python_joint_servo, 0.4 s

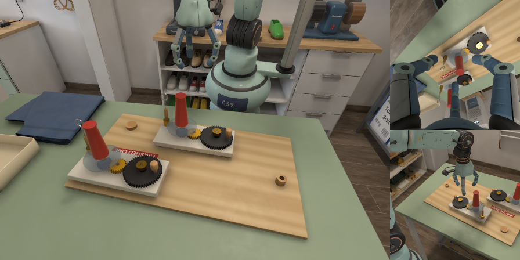R joints 15 -4 105 3 69 -47, 369 -92 1084, 1 0 -100, 85 52 1, 75, tips 0 -45 147, 39 23 146, -39 23 147. Torso joints 212. Base. Camera 924 84 1318, -73 -22 -65, -30 95 1
arm.servo_j([0.255, -0.067, 1.830, 0.046, 1.197, -0.816])
arm.gripper.move(0.075)
arm.move_thumb(0.000, -0.045, 0.147)
arm.move_index(0.039, 0.023, 0.146)
arm.move_middle(-0.039, 0.023, 0.147)
torso.move(0.212)
base.move(0.000, 0.000, 0.000)

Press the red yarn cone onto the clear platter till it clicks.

finish()
